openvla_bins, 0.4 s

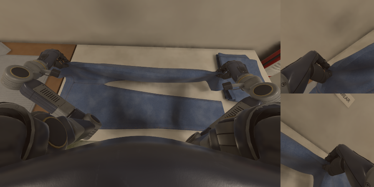R 414 -112 557, 2 -2 100, 4 -100 -2, 0, tips 16 33 125, 21 48 125, 4 47 126, -13 47 122, -28 49 109. L -397 -168 570, 3 -1 100, -5 100 1, 1, tips 15 -32 124, 22 -48 125, 5 -48 126, -12 -47 122, -28 -49 109. Base. Head 0 66. Camera 1458, 0 -41 -91

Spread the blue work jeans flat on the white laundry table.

128 129 128 128 128 128 0 128 128 128 128 128 128 128 128 128 128 128 128 128 128 128 128 129 127 130 128 128 0 128 128 128 128 128 128 128 128 128 128 128 128 128 128 128 128 128 128 128 128
